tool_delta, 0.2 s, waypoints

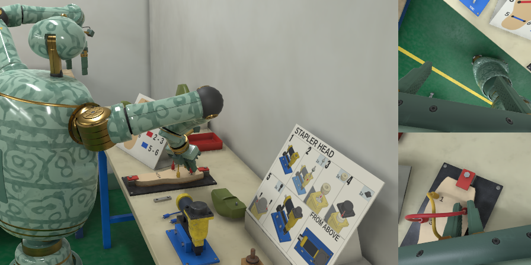R -18 803 1811, 31 84 45, 82 0 -57, 11. L -478 529 2144, 0 100 0, 66 0 -75, 110. Base. Camera 861, 0 35 94, 100 -1 0

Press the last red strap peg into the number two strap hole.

R498500505500500500489 B500500500
